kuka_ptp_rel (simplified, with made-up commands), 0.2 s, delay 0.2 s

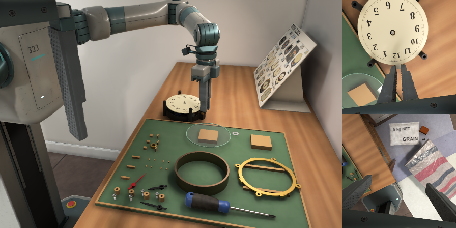R joints 151 71 -116 105 -63 116 -109, 427 -488 349, 0 0 -100, -58 -82 0, 128. L joints 95 47 -97 114 -90 84 -133, 558 227 52, 4 -1 -100, 35 94 0, 11. Torso joints 619. Base. Camera 626 -665 508, -19 86 -48, 98 21 0

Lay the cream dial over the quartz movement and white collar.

L: PTP_REL {A1 -0.25, A2 0.03, A3 -0.10, A4 0.07, A5 -0.28, A6 -0.18, A7 0.06}
L: GRIP(0.0)
